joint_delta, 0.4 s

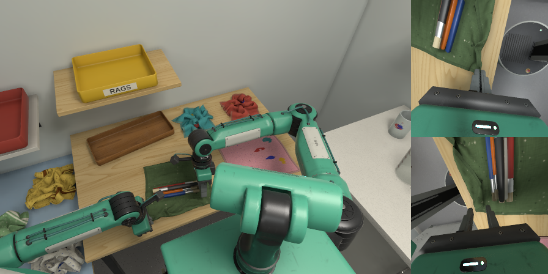R joints 84 29 -87 118 99 -88 11, 408 -40 60, -25 7 -97, 95 -19 -26, 30. L joints 89 60 -100 144 71 -69 -4, 380 172 34, 17 -24 -96, -98 0 -18, 2. Torso joints 626. Base. Camera -68 157 921, 61 -27 -74, -39 -92 1

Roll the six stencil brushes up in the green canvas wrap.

R449505506432588488435500 L500500500500499500500501 B500500500
